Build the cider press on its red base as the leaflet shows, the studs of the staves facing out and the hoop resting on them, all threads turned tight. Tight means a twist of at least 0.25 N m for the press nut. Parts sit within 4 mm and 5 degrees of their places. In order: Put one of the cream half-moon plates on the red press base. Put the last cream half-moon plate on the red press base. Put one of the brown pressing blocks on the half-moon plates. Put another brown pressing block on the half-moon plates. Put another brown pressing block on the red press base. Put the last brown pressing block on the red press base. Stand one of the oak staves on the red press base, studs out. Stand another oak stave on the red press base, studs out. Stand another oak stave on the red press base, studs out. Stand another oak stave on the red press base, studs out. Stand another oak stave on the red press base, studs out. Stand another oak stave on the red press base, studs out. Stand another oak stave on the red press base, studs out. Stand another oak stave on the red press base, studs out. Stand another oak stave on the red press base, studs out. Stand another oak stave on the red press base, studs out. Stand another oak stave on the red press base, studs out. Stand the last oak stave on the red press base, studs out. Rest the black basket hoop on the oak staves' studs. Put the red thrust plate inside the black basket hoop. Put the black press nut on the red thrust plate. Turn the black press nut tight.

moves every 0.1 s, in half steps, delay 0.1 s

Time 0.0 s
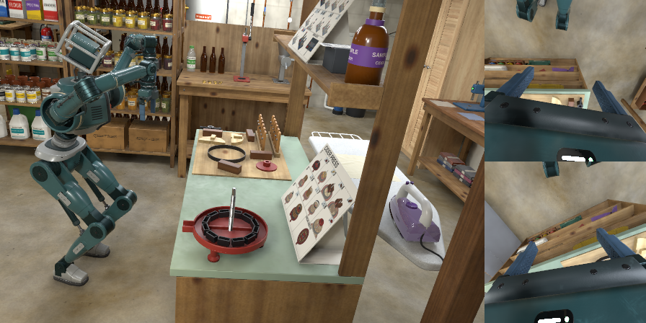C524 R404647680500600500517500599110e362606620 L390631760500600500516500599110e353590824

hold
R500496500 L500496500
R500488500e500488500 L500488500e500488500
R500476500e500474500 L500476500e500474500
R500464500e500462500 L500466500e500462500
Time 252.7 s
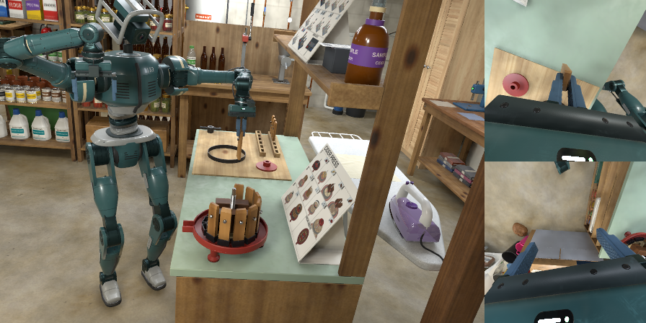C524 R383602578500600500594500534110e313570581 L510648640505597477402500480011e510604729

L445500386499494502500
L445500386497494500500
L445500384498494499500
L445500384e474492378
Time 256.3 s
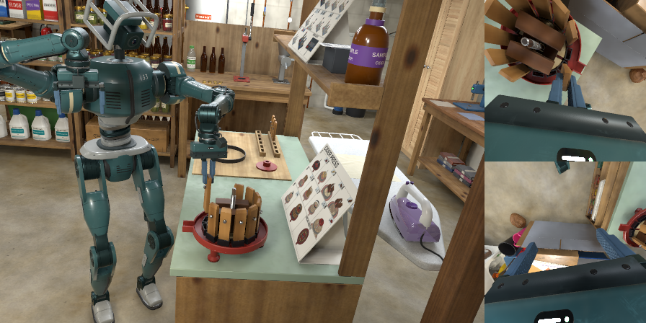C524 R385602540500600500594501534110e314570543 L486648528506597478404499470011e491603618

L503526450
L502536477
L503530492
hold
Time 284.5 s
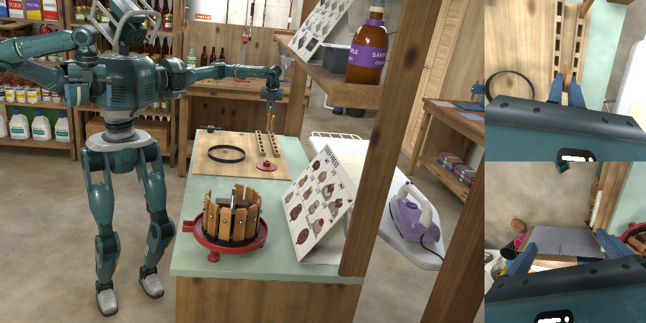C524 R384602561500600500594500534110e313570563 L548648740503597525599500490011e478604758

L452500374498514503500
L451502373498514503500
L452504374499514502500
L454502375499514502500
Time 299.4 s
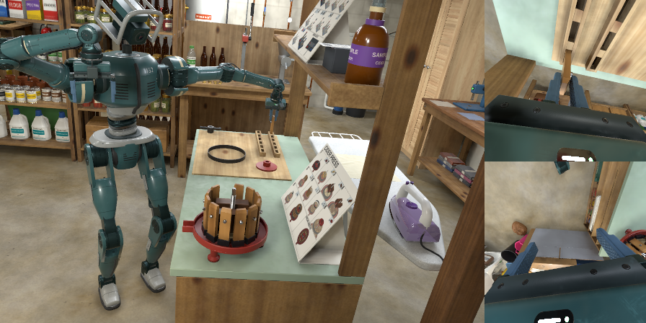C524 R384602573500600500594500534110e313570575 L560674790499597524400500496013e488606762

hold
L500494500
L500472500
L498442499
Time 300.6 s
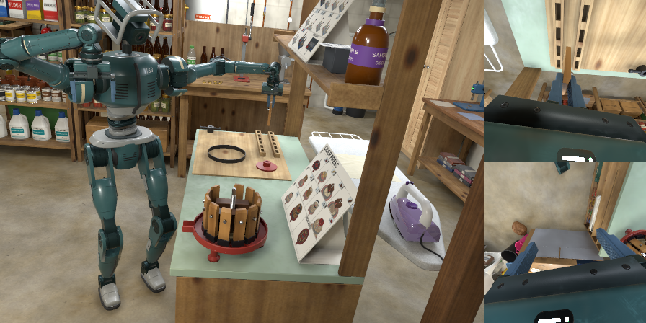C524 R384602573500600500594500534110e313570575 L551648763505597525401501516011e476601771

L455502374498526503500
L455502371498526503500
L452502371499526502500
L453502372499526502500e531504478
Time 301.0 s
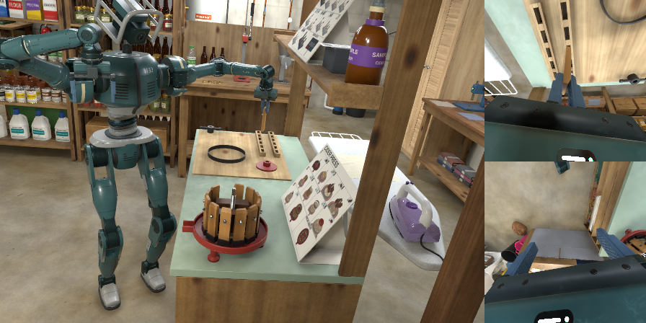C524 R384602573500600500594500534110e313570575 L542648737509597523406500534011e476602771

L453502372499528502500e540506470
L455502371499528502500e550506460
L453502372499526502500
L454502375499526502500
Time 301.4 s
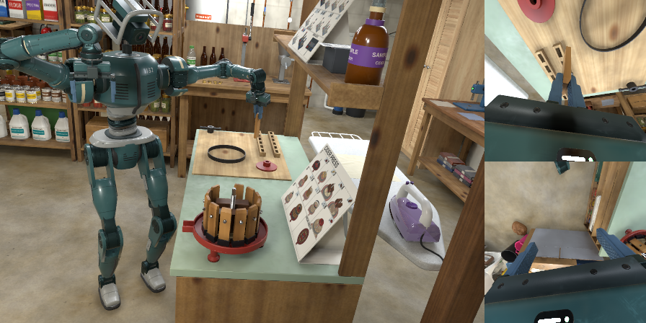C524 R384602573500600500594500534110e313570575 L532648710513597521415500552011e485603764

L455502376499526502500
L455500376499528502500
L454500375499528502500
L455500376500526500500
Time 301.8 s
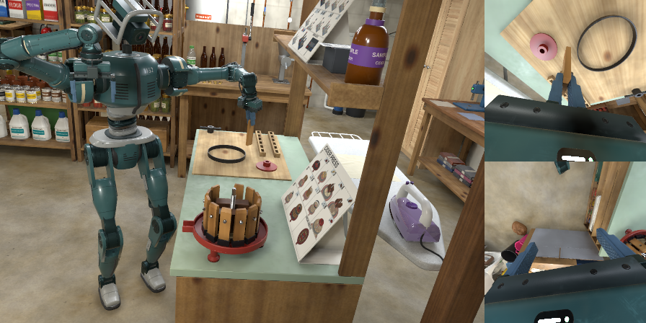C524 R384602573500600500594500534110e313570575 L523648684516597518427500568011e498603750

L455502376500526500500
L455502376499526502500e543500387
L455500376499526502500e533496382
L455498376498526499500e523498377
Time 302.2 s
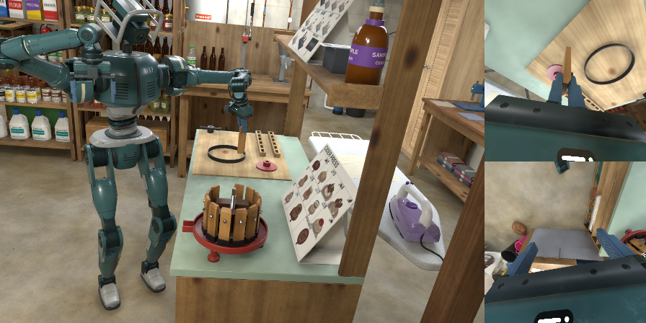C524 R384601573500600500594500534110e313570575 L514648657519597515441499581011e509604727

L455500376498526499500e511502376
L457500375499528502500e501500376
Re500500500 L457500378499526502500e491490383
L458500383498524499500e482480391
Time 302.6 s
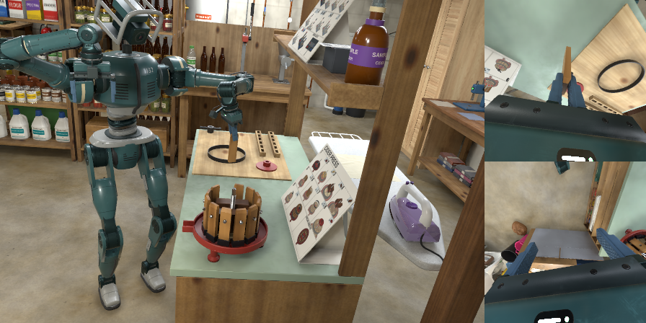C524 R384602573500600500594500534110e313570575 L504648630521597511458499591011e512604700

L467500408498520499500e479478414
L478500436498514499500e484488445
L491500468497508500500e492500477
hold
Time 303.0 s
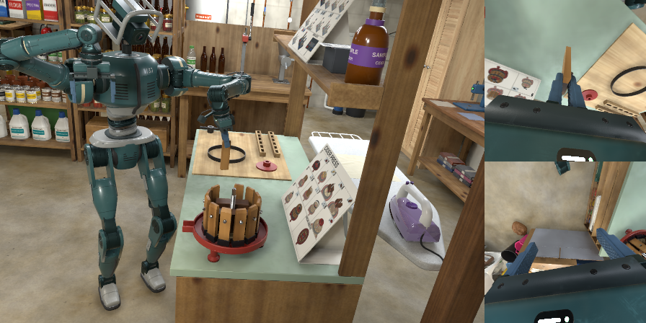C524 R384602573500600500594500534110e313570575 L498648612523597508470500595011e508600681

hold
L500500500
B501499500
B507496500
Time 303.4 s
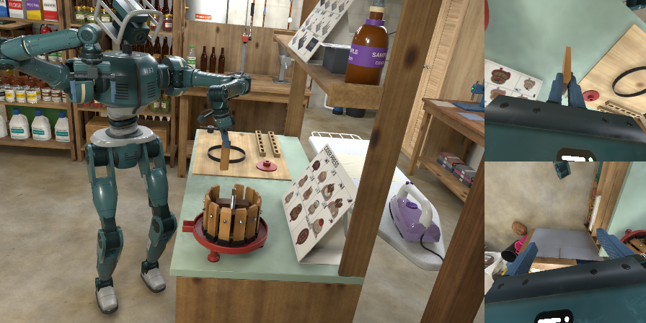C524 R384602573500600500594500534110e313570575 L498648612523597507470500596011e508600681

B517490500
B528482500
B539476500
B547471500
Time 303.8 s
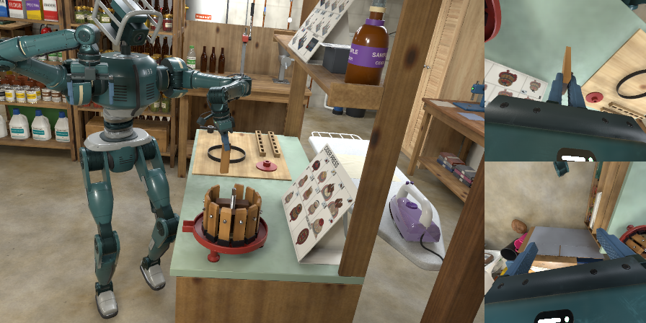C524 R384601563500600500594501534110e313570568 L498648603523597507470500596011e508600673

B552468501
B553467501
B552468500
B548470500
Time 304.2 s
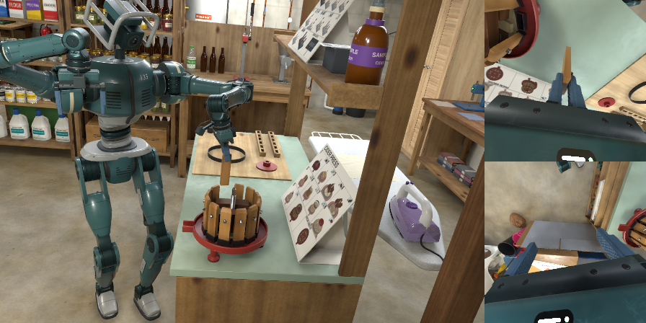C524 R386602537500600500594500534110e315570543 L500648576523597507470500595011e510601648

B541474500
B532480501
B521487500
B509495500
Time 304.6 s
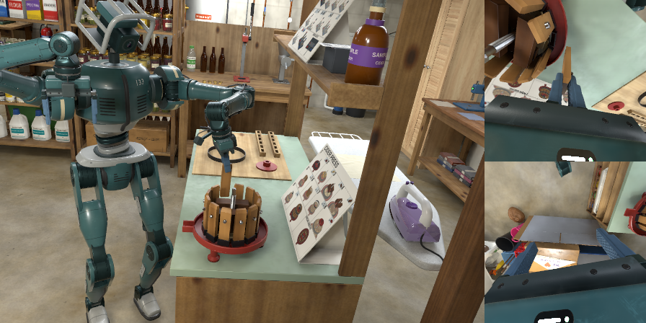C524 R387602517500600500594500534110e316570521 L501648557523597507470500595011e511600627

hold
hold
hold
hold
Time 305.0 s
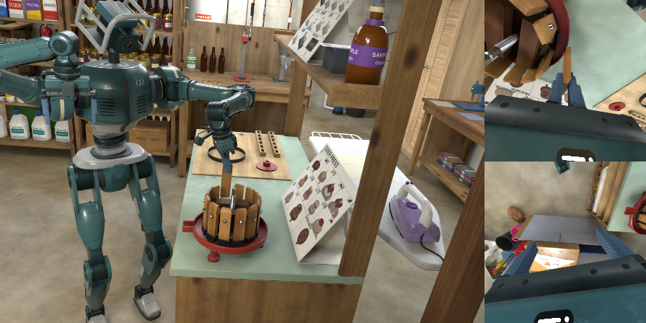C524 R387601517500600500594500534110e316570519 L501648556523597507470500595011e511600625

hold
hold
L502500484
L502502467
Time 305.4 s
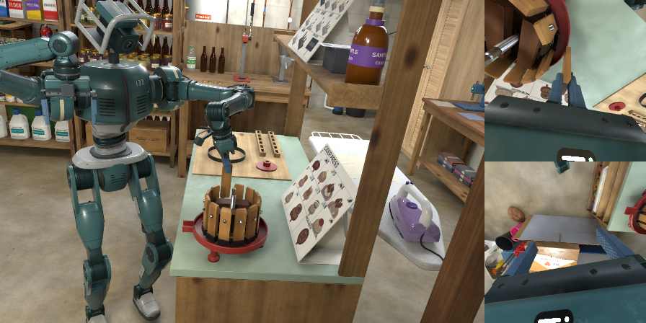C524 R387602517500600500594500534110e316570519 L501648556523597507470500595011e511600625

L500512460
L501522466
L501528478
L502528491
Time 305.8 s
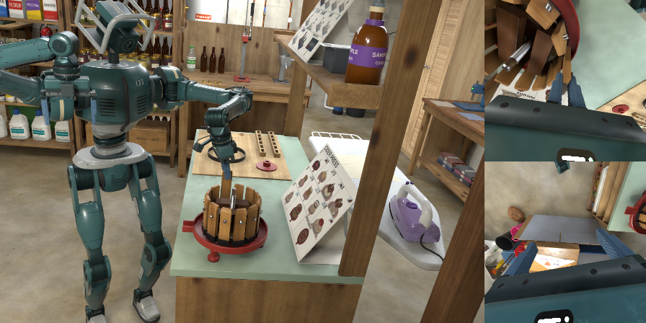C524 R387602516500600500594500534110e316570519 L501651548523597507470500595011e509601618

L500518497
hold
hold
L500500500
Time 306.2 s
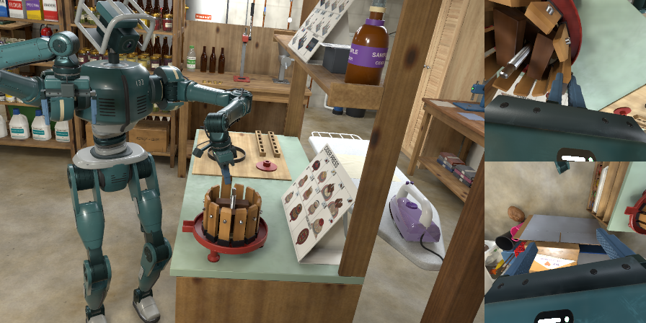C524 R387602516500600500594500534110e316570519 L501654548523597507470500595011e508603617

hold
L501502496
L500504493501500498500
L500506493
L499508494503500500500
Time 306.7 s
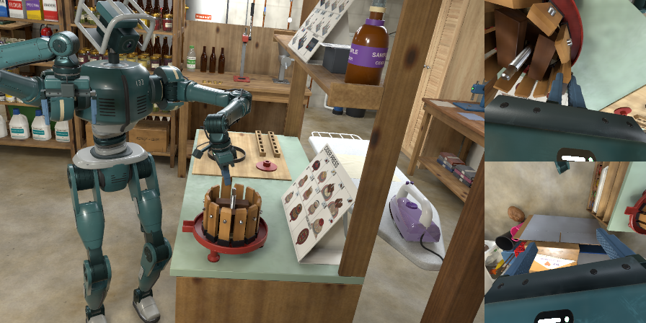C524 R387602516500600500594500534110e316570519 L502655546524597508470500595011e508603616

L501510496
L501510498
L500510500
L500510500
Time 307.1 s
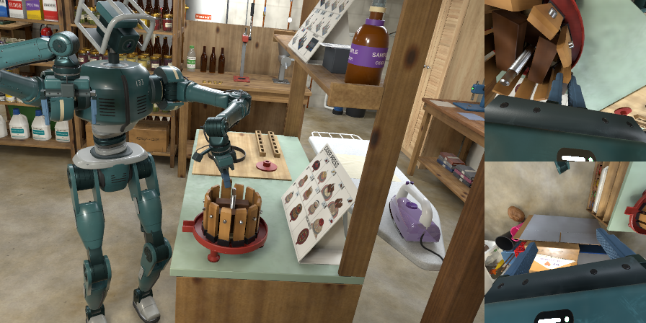C524 R387602516500600500594500534110e316570519 L502657546523597509470499595011e507604615

L500510500
L500510500
L500512500
L500512500
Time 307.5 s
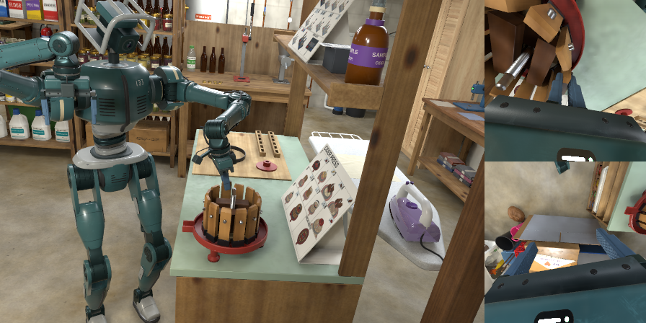C524 R387602516500600500594500534110e316570519 L502659546523597509470499595011e507605615

L500512500
L500510500
L500508500
hold
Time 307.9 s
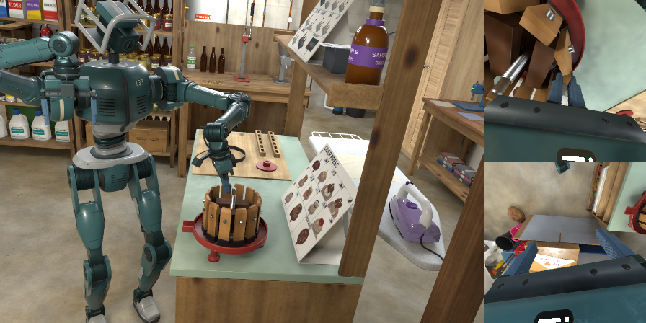C524 R387602516500600500594500534110e316570519 L502661546524597509470499595011e507606615

hold
L500500500
hold
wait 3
L500500500500500500513
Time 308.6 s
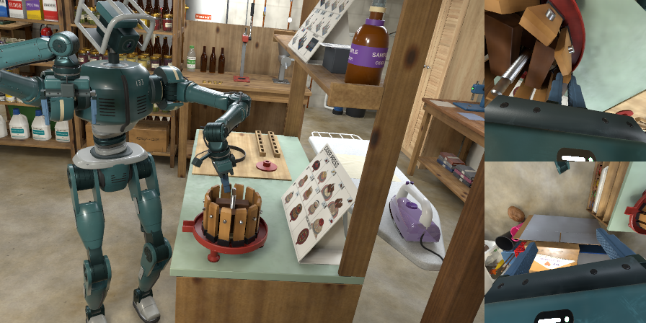C524 R387602516500600500594500534110e316570519 L502661546524597509470499595011e507606615

hold
hold
hold
L500488500
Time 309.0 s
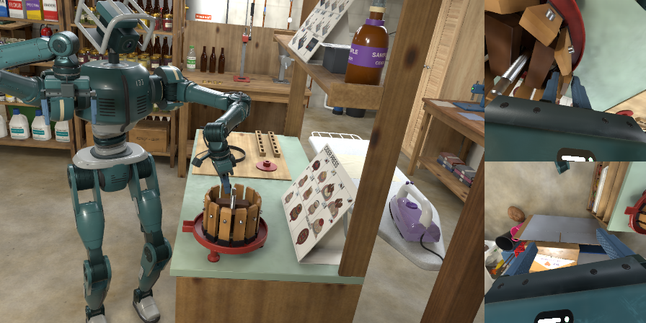C524 R387602516500600500594500534110e316570519 L502661546524597509470499595024e507606615

L500464500
L501450508500498500500
L503456522500494500500
L507470550499488502500
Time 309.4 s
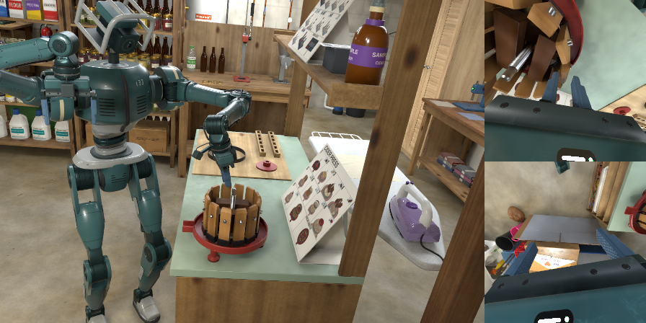C524 R387602516500600500594500534110e316570519 L502654547524597509469499595024e507603615

L512486587499480504500
L516496615498474506500
L516502625498472506500
L515502629498470506503
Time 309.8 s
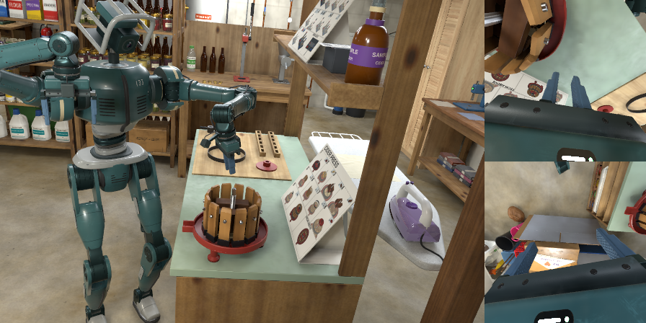C524 R387602516500600500594500534110e316570519 L504651566519598510455500589024e513603631

L516502632499470504500
L517500630499470504500
L517500630498470506500
L519500632498470506500
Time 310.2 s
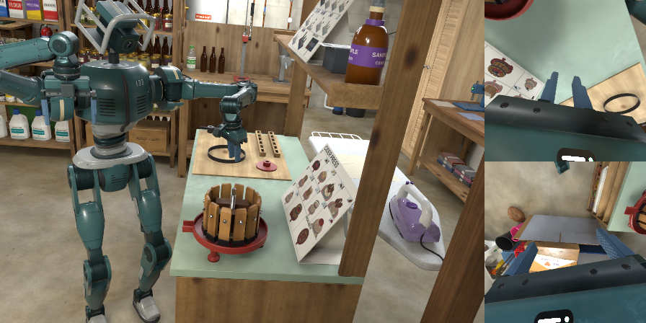C524 R387602516500600500594500534110e316570519 L508651594514598511437500578027e514604658

L517500630496470505500
L517500630496468505500
L518500629496468505503
L518500629498470503500
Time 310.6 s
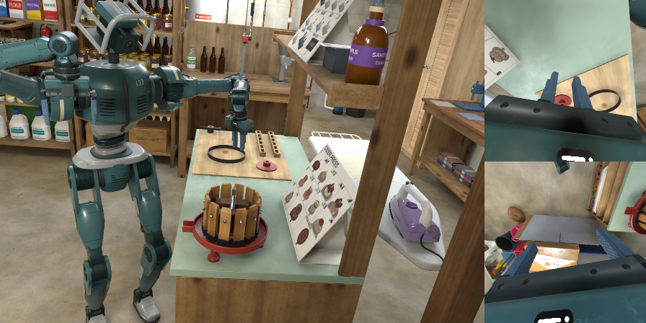C524 R387602516500600500594500534110e316570519 L511651622508599510421500561027e505603688

L519500627496470502500e405502606
L518500629496470502500e399508594
L519500627496470502500e398508579
L519500627496472502500e399502564
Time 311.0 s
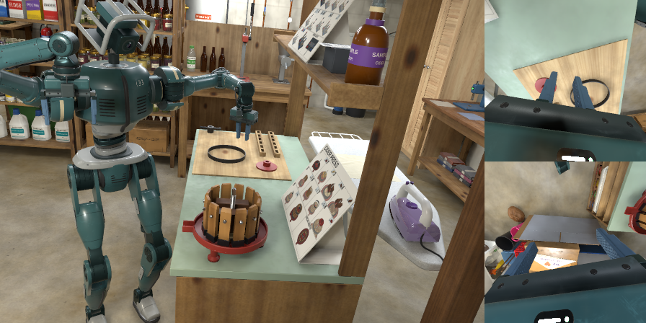C524 R387601516500600500594500534110e316570519 L515651649504600508410500543030e484604711

L518500629496470502500e402506551
L518500629496470502503e410504540
L521502628496470502500e424506528
L521510626496470499500e436506519
